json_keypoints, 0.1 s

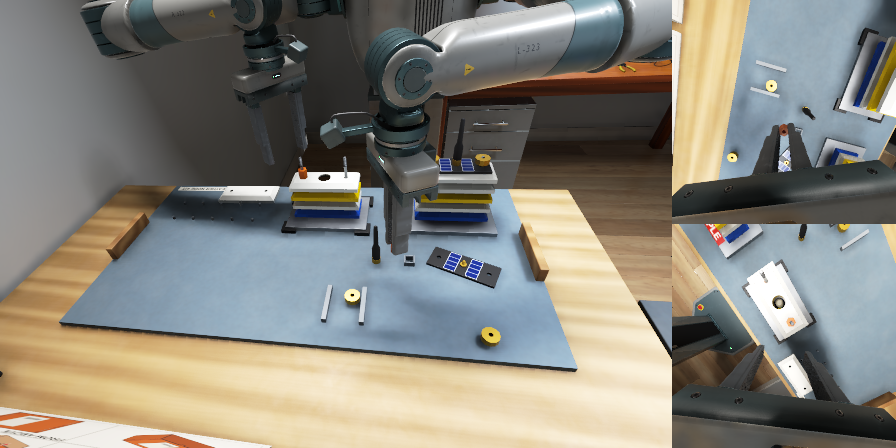R 430 -247 1010, 0 1 -100, 77 -64 0, 73. L 645 -15 965, 0 0 -100, -91 -41 0, 15. Base. Camera 1049 -15 1344, -75 -17 -64, -15 98 -9
{"right": {"points": [429.8, -248.2, 1129.6, 394.8, -217.5, 1009.7, 466.0, -276.8, 1009.5]}, "left": {"points": [645.4, -14.8, 1085.0, 629.5, -22.0, 965.0, 661.4, -7.6, 965.0]}, "base": [0.0, 0.0, 0.000]}

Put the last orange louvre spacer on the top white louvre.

{"right": {"points": [407.9, -295.8, 1086.5, 364.7, -279.1, 966.5, 451.4, -312.0, 966.5]}, "left": {"points": [608.4, -36.8, 1137.1, 594.6, -41.4, 1017.1, 622.1, -31.9, 1017.1]}}
